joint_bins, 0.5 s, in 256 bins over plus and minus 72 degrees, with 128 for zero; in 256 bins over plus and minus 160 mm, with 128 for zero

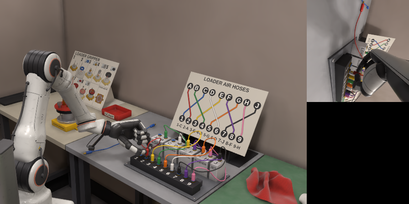R joints 8 16 130 -120 71 49, 496 -313 84, -33 -86 -40, 93 -36 0, 0, tips 25 53 154, 26 79 156, 9 64 89, -14 61 80, -31 59 72. Torso joints 467. Base. Camera -938 -658 890, 91 21 -36, 23 -97 2

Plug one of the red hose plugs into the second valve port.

127 130 129 124 131 134 1 128 128 128 128 128 128 128 128 128 128 128 128 128 128 128 128 128 128 128
